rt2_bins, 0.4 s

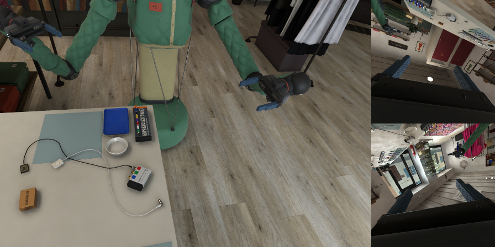R 581 -455 280, 60 80 -7, -79 61 8, 110. L 818 261 235, 26 -96 -7, 95 26 -14, 110. Camera 1421 -114 726, -68 18 -71, 13 98 12

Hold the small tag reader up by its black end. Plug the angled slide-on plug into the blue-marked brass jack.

0 135 135 126 121 125 126 70 132 121 126 133 119 128 93
